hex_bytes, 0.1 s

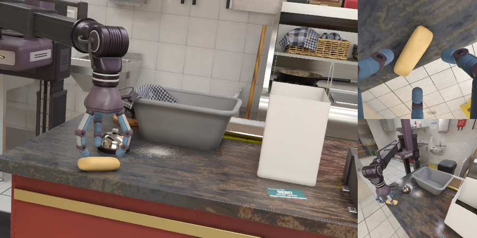R -144 356 1050, 0 100 0, 33 0 -94, 73, tips 0 -45 147, 39 22 147, -38 22 147. Camera 1335, 3 25 97, 99 -11 0

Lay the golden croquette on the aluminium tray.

8018008228008008007C1800800800800800800800800800
